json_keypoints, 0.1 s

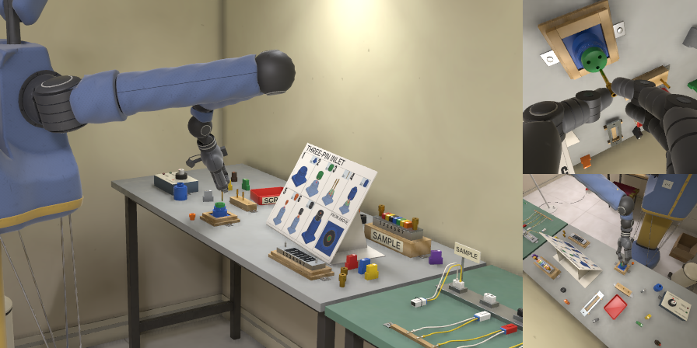R 698 -148 120, 49 16 -86, 41 82 39, 6, tips 0 -8 175, 15 11 175, -15 30 178. Camera -1011 -2245 859, 65 72 -25, 75 -66 1
{"arm": {"points": [639.6, -166.4, 223.0, 693.0, -158.3, 115.1, 703.8, -136.8, 125.2], "thumb": [0.0, -8.1, 175.2], "index": [15.2, 10.8, 175.2], "middle": [-15.2, 30.1, 177.9]}}

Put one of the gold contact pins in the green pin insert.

{"arm": {"points": [638.5, -167.1, 220.0, 692.5, -157.1, 112.8, 700.8, -140.5, 120.4], "thumb": [0.0, -1.1, 172.3], "index": [15.2, 3.5, 171.7], "middle": [-15.2, 30.1, 177.8]}}
